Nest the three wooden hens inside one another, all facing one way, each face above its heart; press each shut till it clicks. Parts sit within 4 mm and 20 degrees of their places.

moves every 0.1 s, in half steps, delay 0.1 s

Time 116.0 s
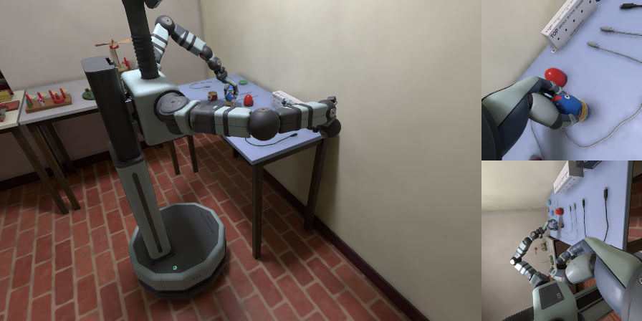C536 R543598482424450542493570571006t513526604i513552606m506537562r492534555e519585414 L482645605490597479412482457039t513487605i518436605m503435605r490441602e410549593

L497504498
L496502495
L495502492503500499500
L494500491507500497500
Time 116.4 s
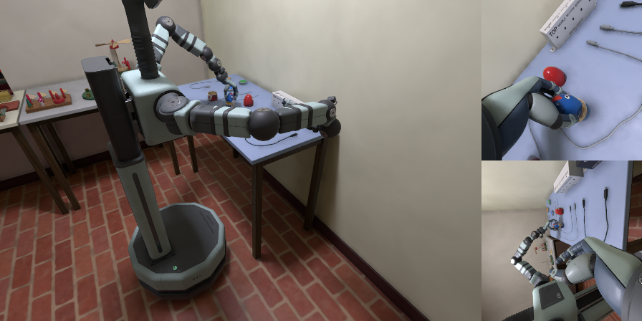C536 R543598481424450541493570571006t513526604i513552606m506537562r492534555e519585414 L482646605490597478412481457039t513487605i518436605m503435605r490441602e410550593

L494500491510500495500
L494500491514500493500
L494502491517500492500
L494504491520500491500e497500501
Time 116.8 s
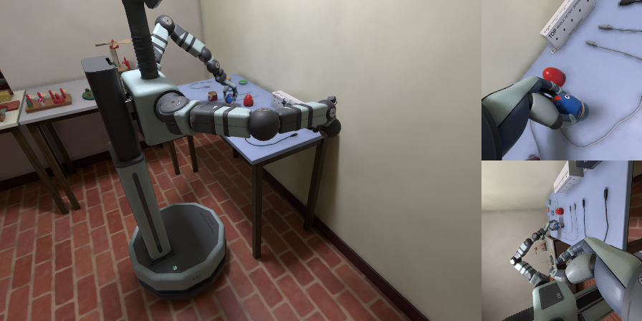C536 R543598481424450541493570571006t513526604i513552606m506537562r492534555e519585414 L482646603493599485411487456039t513487605i518436605m503435605r490441602e410548593

L494506491520500491500e499502502
L494506494e504502501
L495504497504500498500
L498502499t500485498i500508499
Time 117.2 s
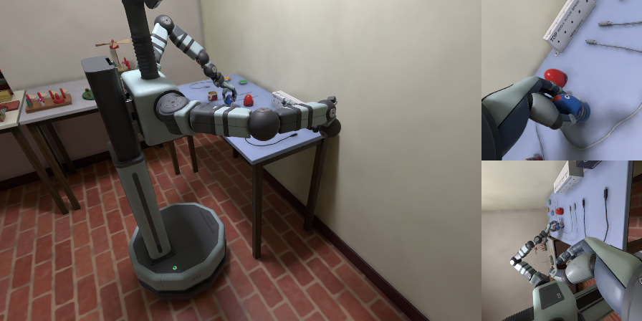C536 R543598481424450541493570571006t513526604i513552606m506537562r492534555e519585414 L481648602498600497411497455039t513487605i518436605m503435605r490441602e409548592

hold
hold
hold
hold
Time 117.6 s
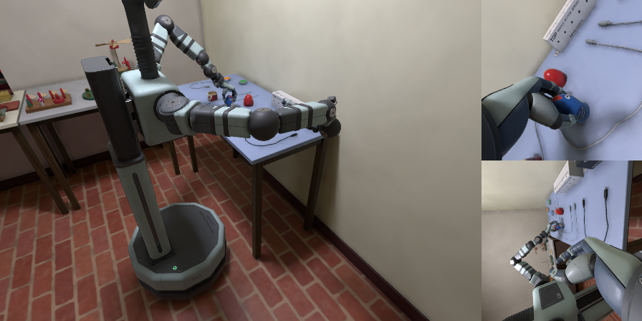C536 R543598481424450541493570571006t513526604i513552606m506537562r492534555e519585414 L481648602499600498411498455039t512487605i518436605m504435605r490441602e409548592

L497504501t501477494i500513497m500509497
L497510501t503467489i499518495m500512496
L497514501t503466489
L496518499t503465488i499519495m500513497r500502500
L496518502
